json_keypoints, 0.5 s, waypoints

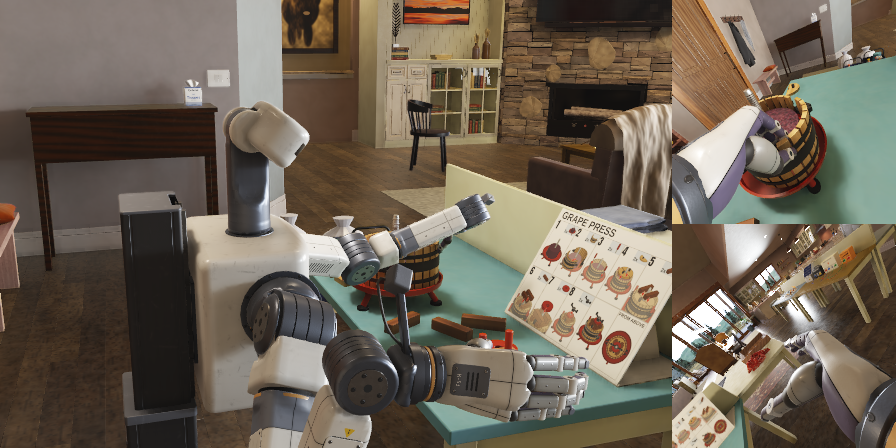R 294 -469 354, 82 53 -21, 55 -83 4, 96, tips 15 -12 123, 21 106 124, 4 106 125, -13 107 122, -28 104 102. L 659 551 165, 14 40 -91, 49 -82 -29, 2, tips 20 -38 123, 21 -57 126, 2 -52 124, -12 -50 122, -27 -60 108. Base. Camera -155 -1134 714, 29 92 -25, 95 -30 0
{"right": {"points": [195.6, -532.7, 378.7, 262.4, -420.7, 351.3, 326.1, -517.5, 356.1], "thumb": [14.9, -12.0, 123.1], "index": [21.1, 105.6, 124.2], "middle": [3.9, 106.3, 125.3], "ring": [-12.6, 106.7, 121.6], "little": [-28.2, 104.4, 102.2]}, "left": {"points": [642.5, 502.6, 273.4, 664.1, 542.0, 161.6, 653.5, 559.7, 167.9], "thumb": [20.4, -38.1, 123.0], "index": [20.9, -57.2, 126.2], "middle": [2.4, -52.0, 124.0], "ring": [-12.0, -50.4, 121.7], "little": [-27.2, -60.3, 108.4]}, "base": [0.0, 0.0, 0.000]}

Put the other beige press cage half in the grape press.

{"right": {"points": [195.6, -533.2, 378.4, 262.3, -421.1, 351.1, 326.0, -518.0, 355.8]}, "left": {"points": [641.9, 501.8, 267.3, 662.9, 542.1, 155.8, 653.1, 558.5, 161.7], "thumb": [8.3, -66.4, 108.6], "index": [19.4, -34.1, 115.7], "middle": [4.4, -43.9, 120.4], "ring": [-11.7, -44.2, 118.3], "little": [-27.0, -60.8, 108.4]}, "base": [-0.1, -0.1, 0.000]}
